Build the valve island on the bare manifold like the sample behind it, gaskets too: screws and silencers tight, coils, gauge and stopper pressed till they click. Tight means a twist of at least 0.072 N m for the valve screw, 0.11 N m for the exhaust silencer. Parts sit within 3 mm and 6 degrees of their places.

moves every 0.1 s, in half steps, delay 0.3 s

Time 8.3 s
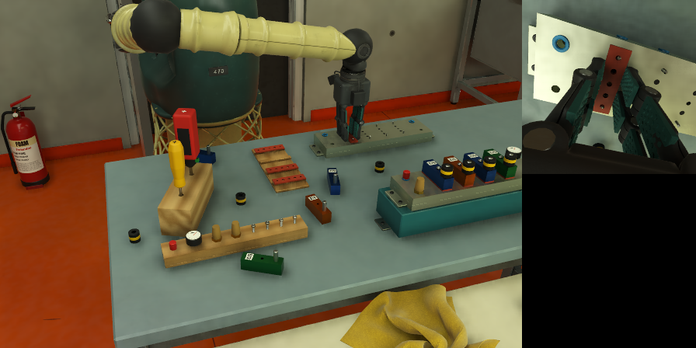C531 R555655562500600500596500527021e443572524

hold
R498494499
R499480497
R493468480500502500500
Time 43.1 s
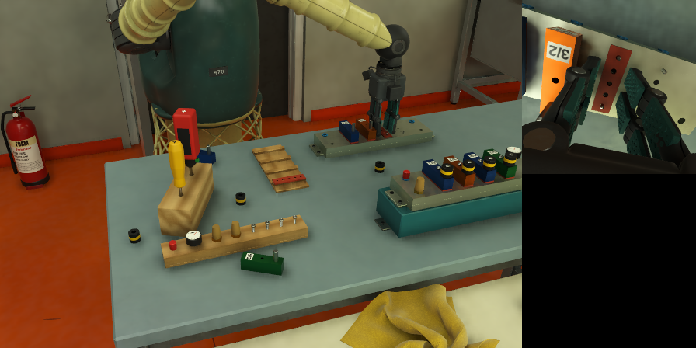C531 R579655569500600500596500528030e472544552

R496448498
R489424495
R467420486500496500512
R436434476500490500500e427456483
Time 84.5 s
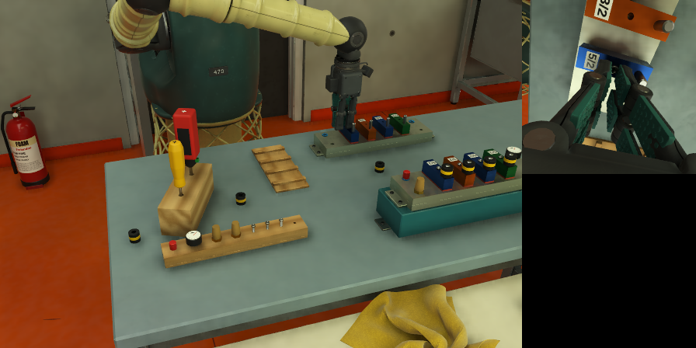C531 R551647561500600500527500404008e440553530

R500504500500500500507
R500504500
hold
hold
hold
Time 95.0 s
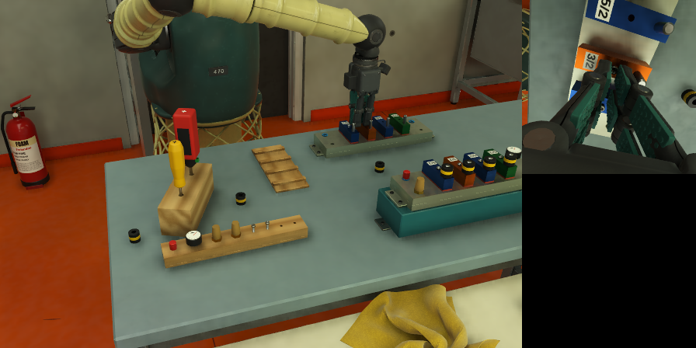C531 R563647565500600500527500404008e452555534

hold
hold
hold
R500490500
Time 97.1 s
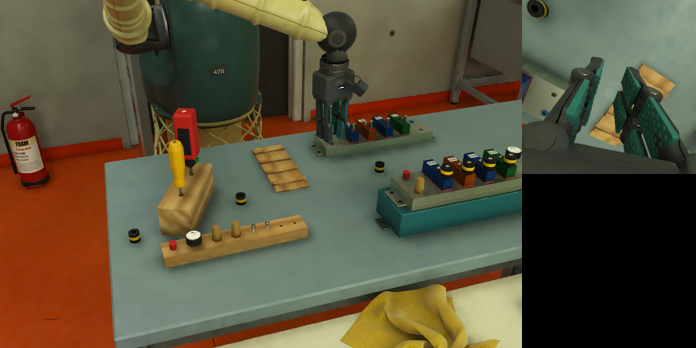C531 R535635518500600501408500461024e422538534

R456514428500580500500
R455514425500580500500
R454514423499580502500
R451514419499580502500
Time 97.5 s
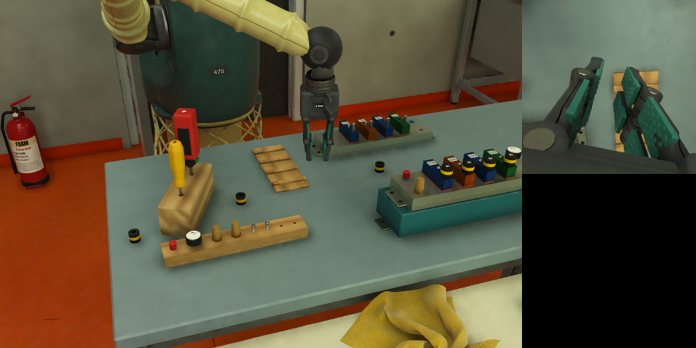C531 R526638502500600501402500521024e418536534

R450514417500578500500
R446514411498576499500
R447514413497570501500
R453512425499556502500
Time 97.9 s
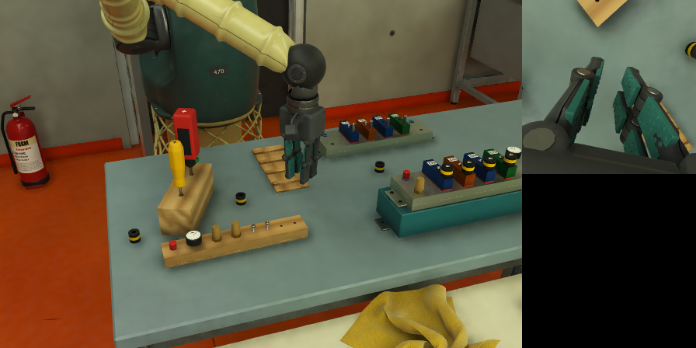C531 R515641485500600501431500572024e416536534

R465508442499538502500
R475506460499518502500
R486502477498506499500
R496500490498502499500
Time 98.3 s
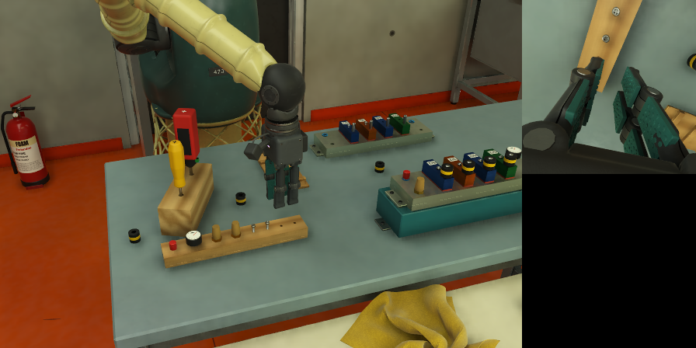C531 R505644468500600501467499594024e416538533

hold
hold
hold
hold
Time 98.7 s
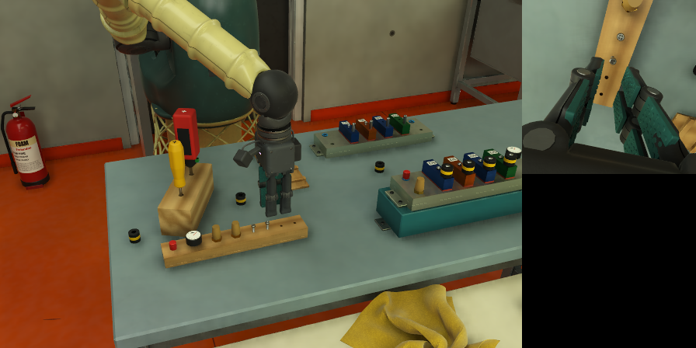C531 R503644465500600500470500595024e415539532

R501512503
R501524503
R500532500
R500530500
R500524500
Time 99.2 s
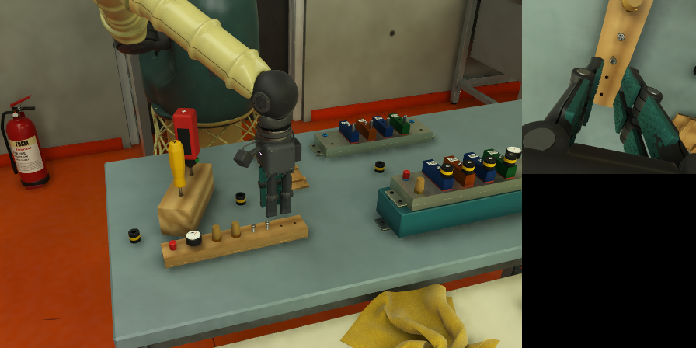C531 R503646465500600500470500595024e416540531

R500514500
R500508500
R499506502
hold
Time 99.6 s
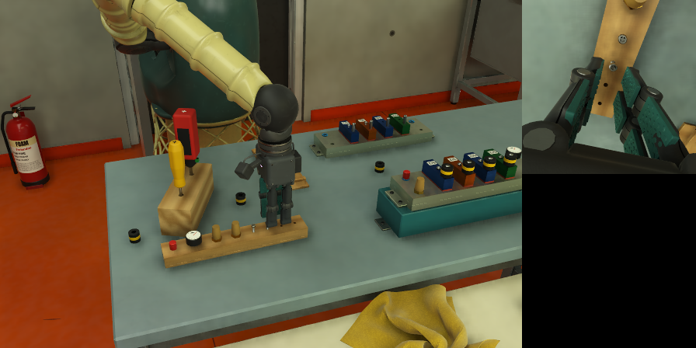C531 R503652465500600500470500595024e416543530

hold
R500500500500500500476
hold
hold
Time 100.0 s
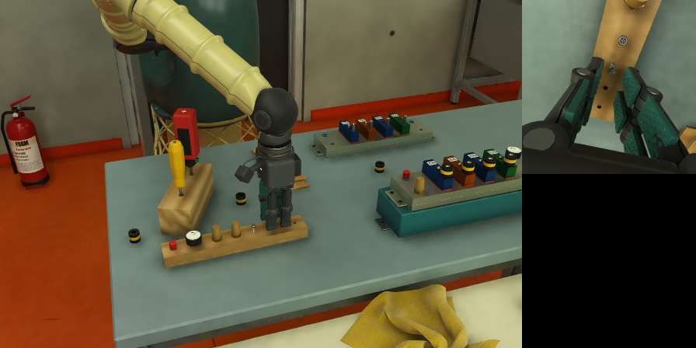C531 R503653465500600500470500595024e416543530

hold
hold
hold
R502482501
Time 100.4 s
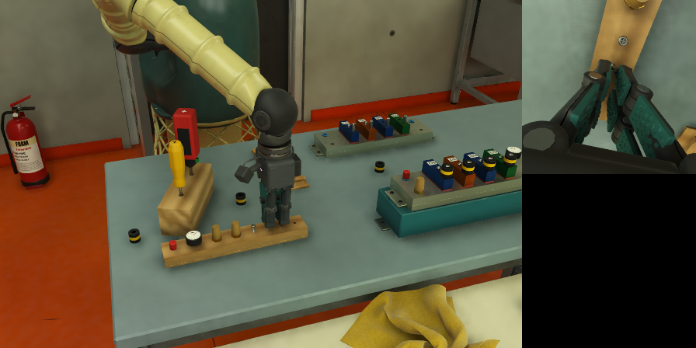C531 R503653465500600500470500595008e416543530

R502460501
R501430503
R507414509500496500500
R526424537500480500500e502460527
R545446564500462500500
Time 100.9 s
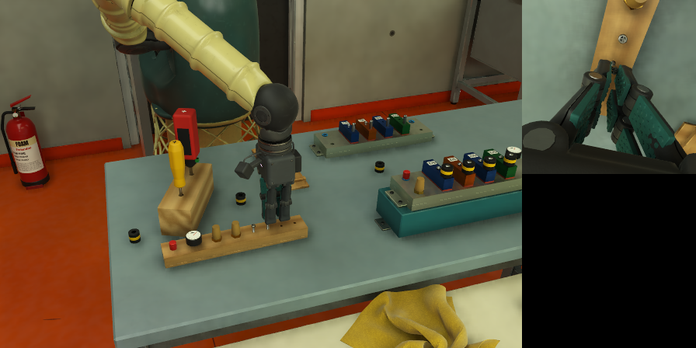C531 R503648465500600500470500595008e415539532

R559466583501446503500
R563476589502436501500
R561486588500428500500
R558488584501426498500
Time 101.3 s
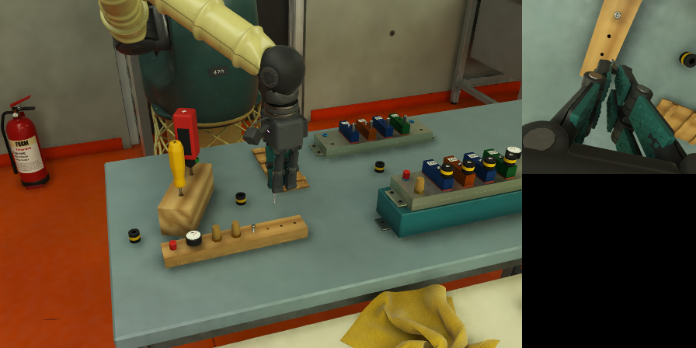C531 R510633474500600499452501588008e416532537

R557490582503424499500
R556492579502424501500
R555492577500424500500
R553490576500424500500
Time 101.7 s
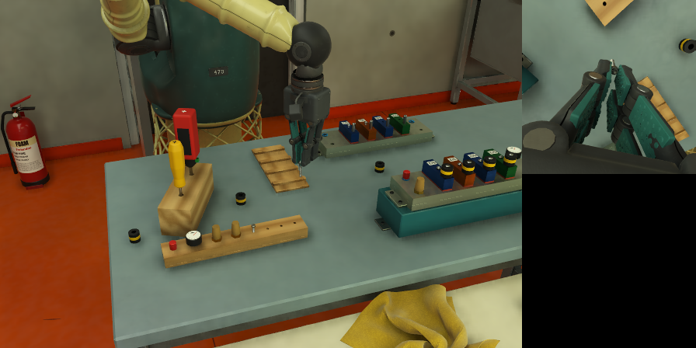C531 R523630493500600500414500551008e419532537

R551490575501424498500
R551492575503422499500
R550494573502422501500
R550492573500424500500
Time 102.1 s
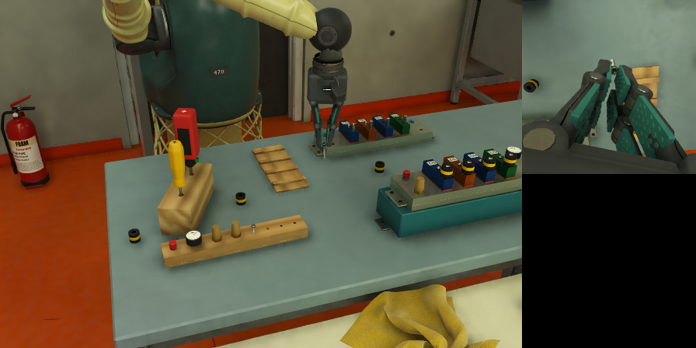C531 R535628510500600499400500496008e423534537

R553492576500424500500
R553492576501424498500
R553494576501424498500
R554496578500424500500
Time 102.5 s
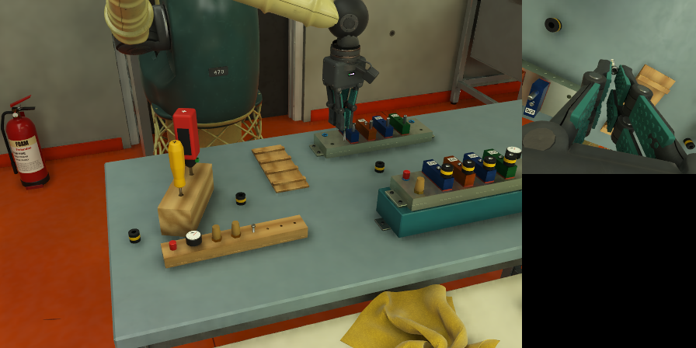C531 R545626526500600500419499441008e431538536

R559498583500426500500
R562500586502426501500
R560510585500430500500
R557518582501436498500
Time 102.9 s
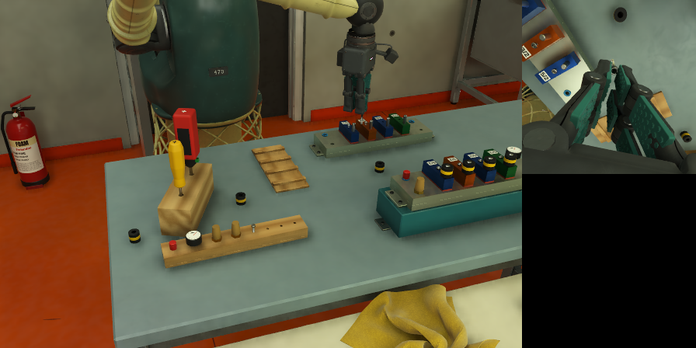C531 R559625545500600499470499405008e441543536

R550524573501448498500
R539528557500462500500
R525526538500478500500
R514522523
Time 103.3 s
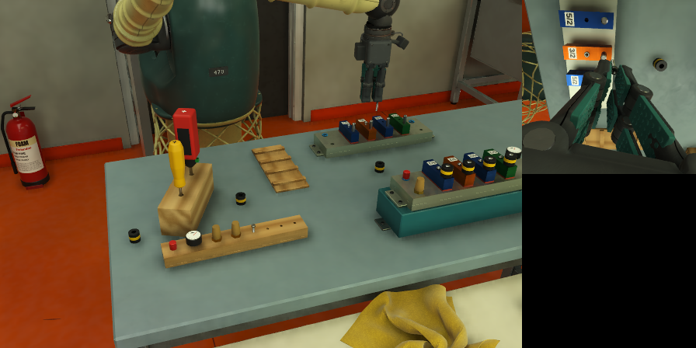C531 R570628561500600500514500401008e455549538

R507512509501498498500
hold
hold
hold
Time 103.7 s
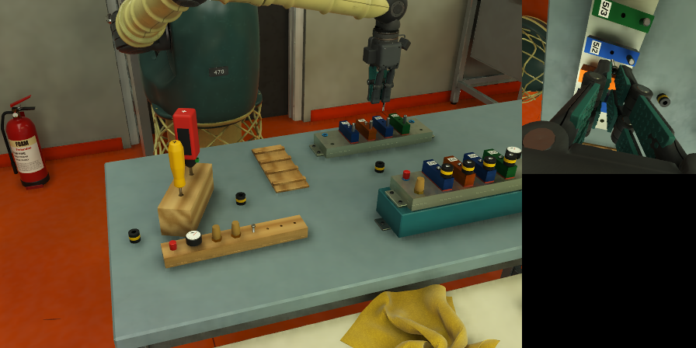C531 R575633568500600500527500404008e460552540

R501512498
R501526498
R501538498
R500540500e508512497
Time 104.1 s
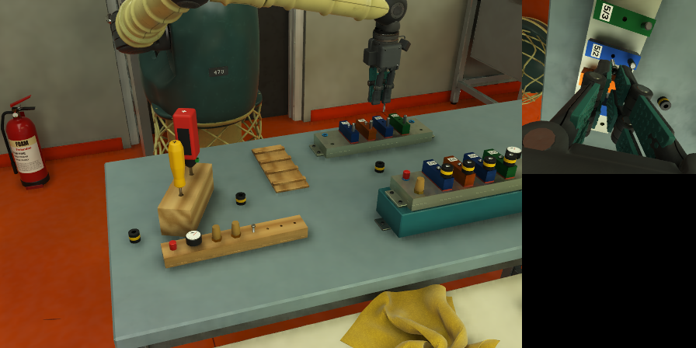C531 R575634568500600500527500404008e460552539

R498534499e505508498
R500524500
R500520500
R500520500
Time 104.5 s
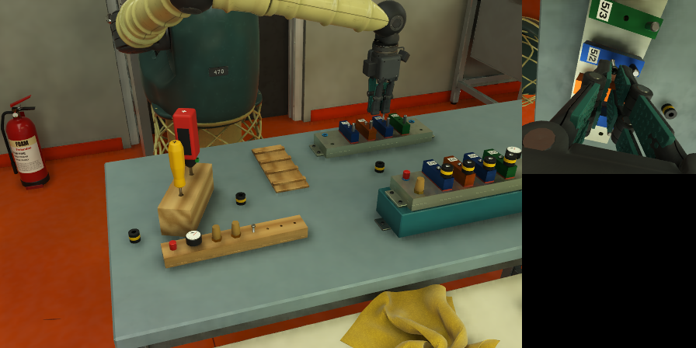C531 R575642568500600500527500404008e461555539

R500518500
R499516502
R499512502
R500508500
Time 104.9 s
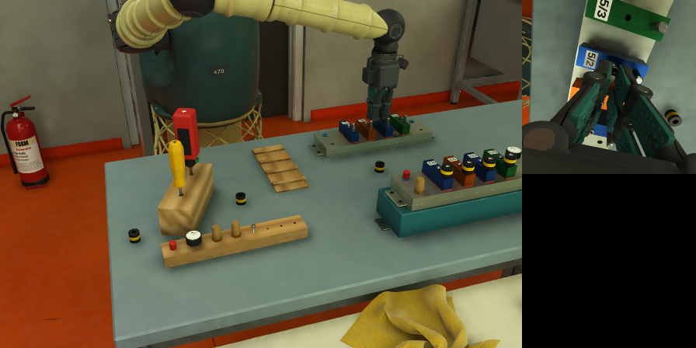C531 R575646568500600500527500404008e462557538

hold
hold
R501502498500500500510
R501502498500500500507
hold
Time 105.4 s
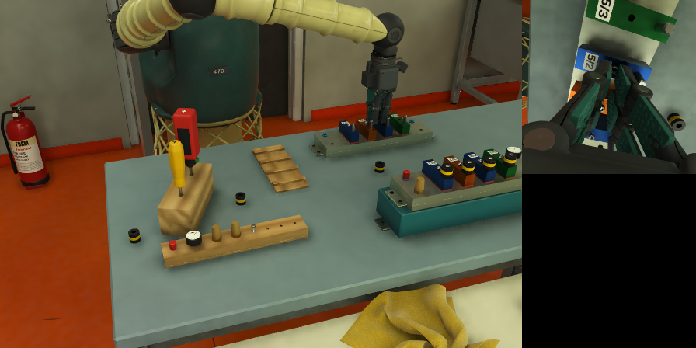C531 R575648568500600500528500404008e462558538

hold
R501492498
R501474498
R499446497
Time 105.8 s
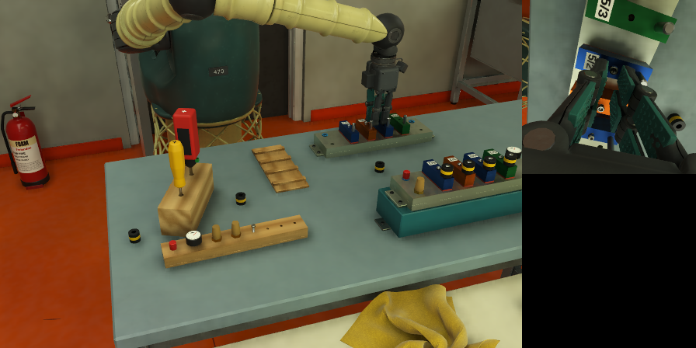C531 R575648568500600500528500404015e462558538

R496420498
R484420481500510500500
R460444449500528500500
R441472422500546500509
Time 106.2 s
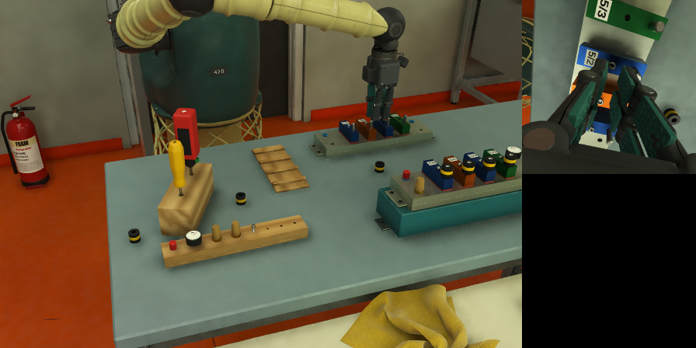C531 R575640567500600500527500404015e460553539

R434494413502558501500
R435506415501566503500
R435510415499572502500
R435510415500576500500
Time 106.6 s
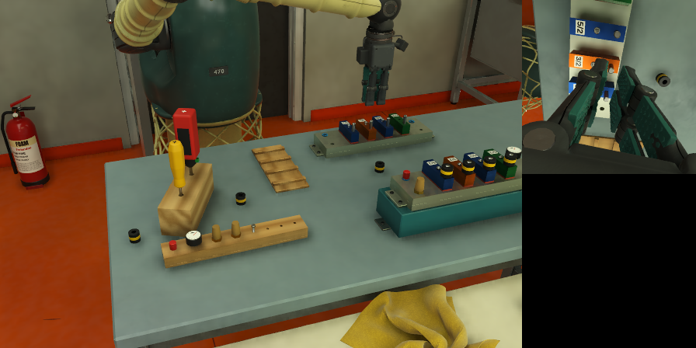C531 R566630555501600500503500400020e447547536

R438512418500576500500
R441514422499578502500
R442514424499578502500
R443514427500578500500
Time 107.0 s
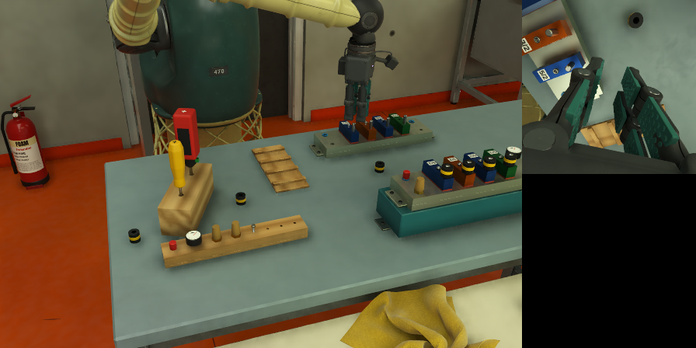C531 R552632537501600500451501413024e434543533

R444512425500578500500e464478505
R444512425499578502500
R445512428499576502500
R445514428500576500500
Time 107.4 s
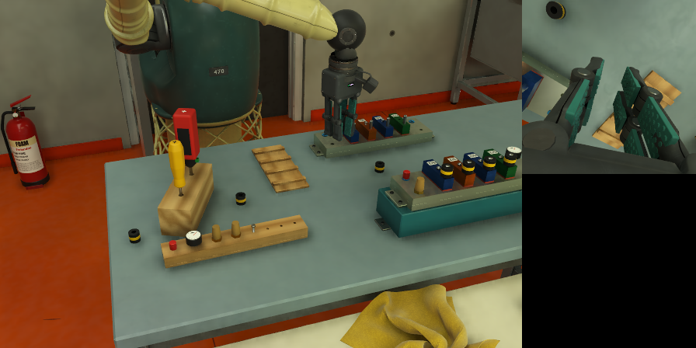C531 R540635520500600500411501455024e424539533

R444514425500576500500
R442514424499578502500
R442514424499578502500
R439512421497576501500
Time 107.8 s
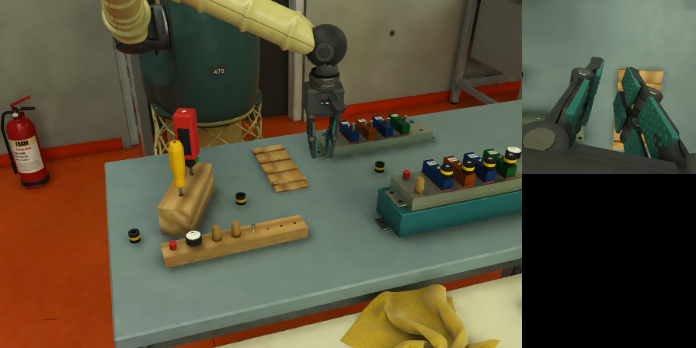C531 R528638504500600501401500511024e418537534

R435512415497574501500
R435512415500572500500
R437512416500568500500
R441512422499558502500
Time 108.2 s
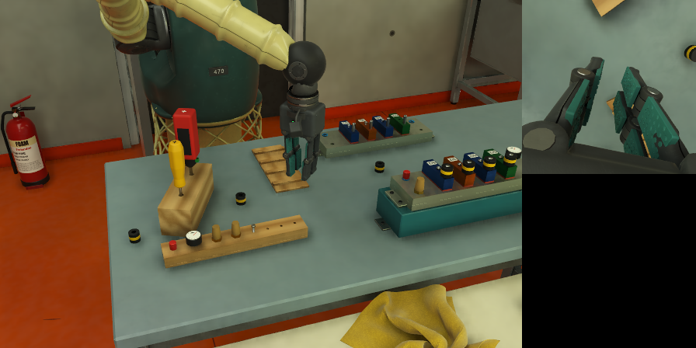C531 R513641485500600500428500569024e414536534

R447510433499544502500
R460508449497530501500
R472504463498516499500
R485502479
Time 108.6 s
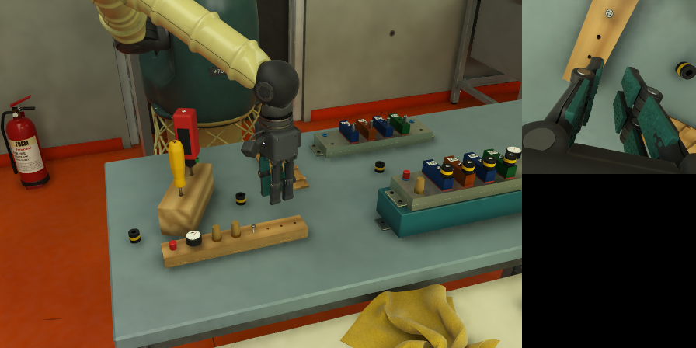C531 R502644470500600501460499592024e410538532

hold
hold
hold
hold
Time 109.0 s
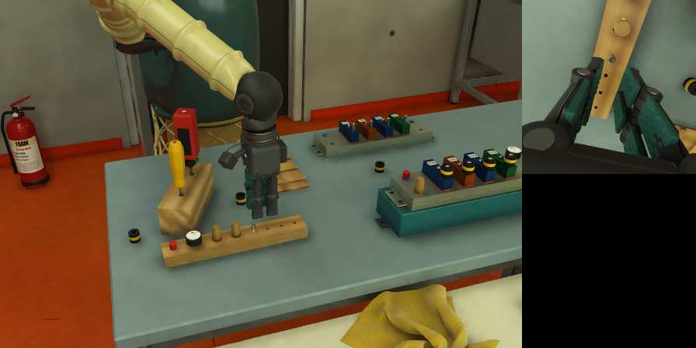C531 R496645462501600500470500595024e409539531

hold
R500510500
R500522500
R500532500
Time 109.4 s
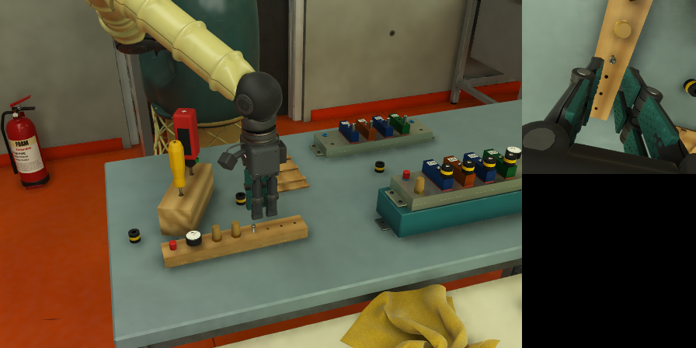C531 R496645463500600500470500595024e409539531

R500532500
R499524502
R500516500
R500510500
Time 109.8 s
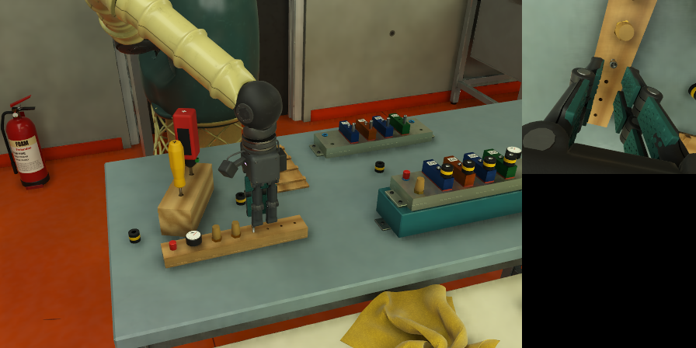C531 R496650463500600500470500595024e410542530

R500506500
hold
R499500502500502500476
hold
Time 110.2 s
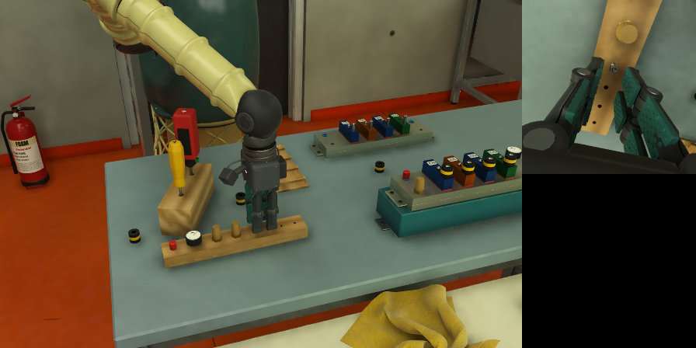C531 R496653463500600500470500595024e410543529

R500500500
hold
hold
hold
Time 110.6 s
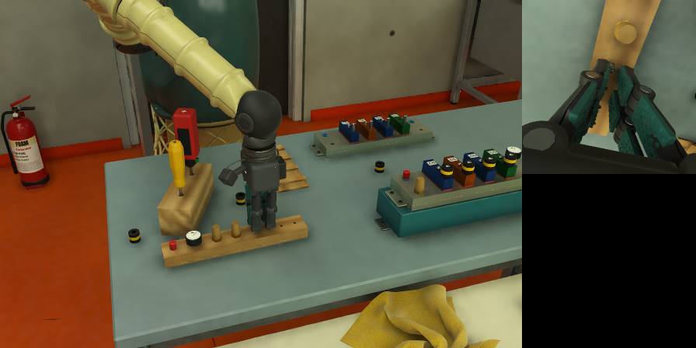C531 R496653463500600500471500596008e410543529

R500480500
R502456501
R504426506
R512412513500496500500e500458526
R535424540500480500500
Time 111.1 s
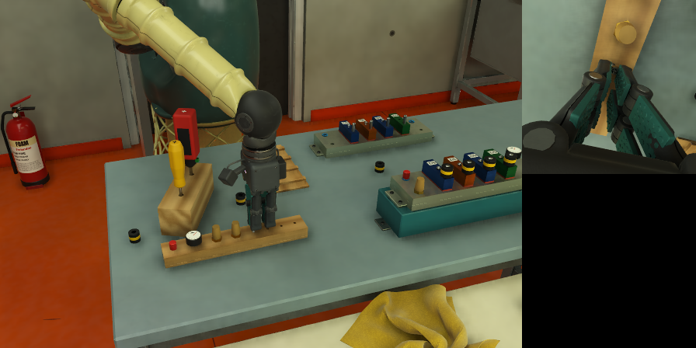C531 R496651462500600500471500596008e409541530

R559450567499462502500
R570470583499448502500
R573480586502440501500
R572486588503432499500
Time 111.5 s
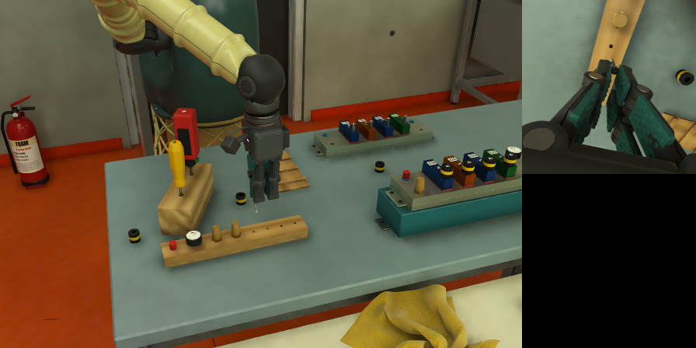C531 R501635469501600500461501592008e411533535

R573490586503428499500
R573490586500426500500
R573490586500422500500
R573490586500420500500
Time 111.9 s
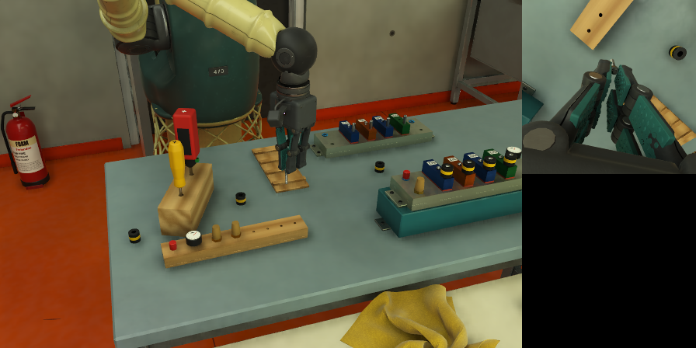C531 R516631487500600500423500564008e415532537

R570490583503420499500
R569492580503420499500
R566494581501420498500
R566492581500420500500
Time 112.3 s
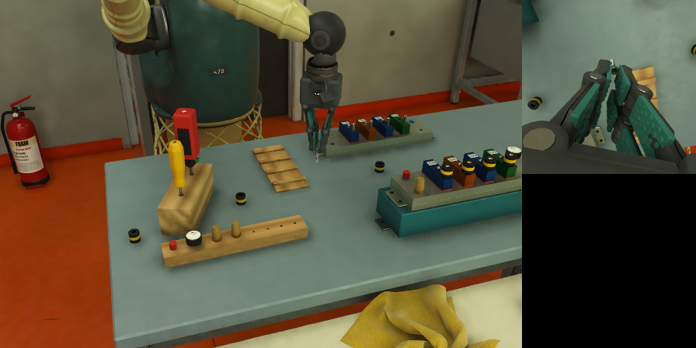C531 R532628505499600499401500512008e423534536

R568490582500420500500
R569492580500420500500
R569492580501420498500
R570494583501422498500
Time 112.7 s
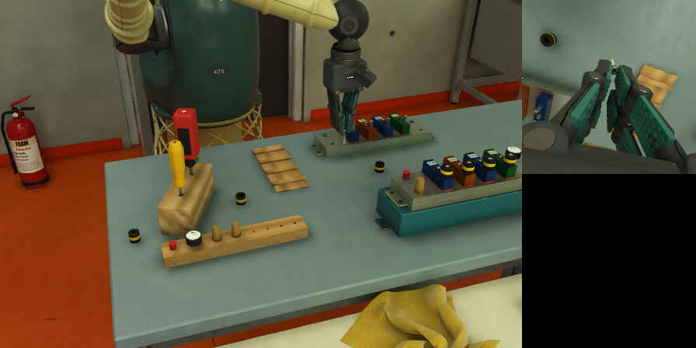C531 R546627523499600500412499453008e432538536

R573496586500422500500
R574498589500424500500
R575502587500430500500
R571510585501434498500
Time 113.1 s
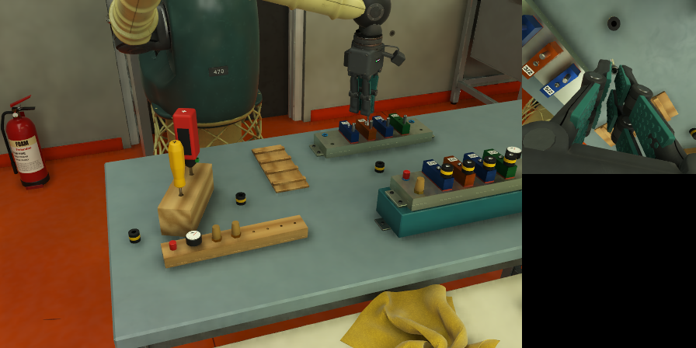C531 R561625541500600500454500411008e445543537

R569518585501440498500
R561524573500450500500
R547528558500464500500
R532528539501480498500
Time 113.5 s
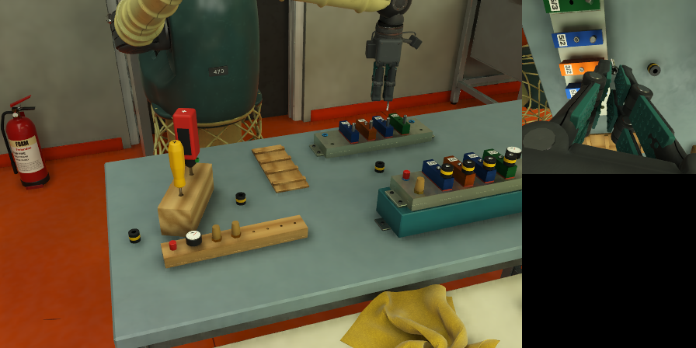C531 R577626559500600500504500400008e461550541

R521522524501492498500
R509512510
hold
hold
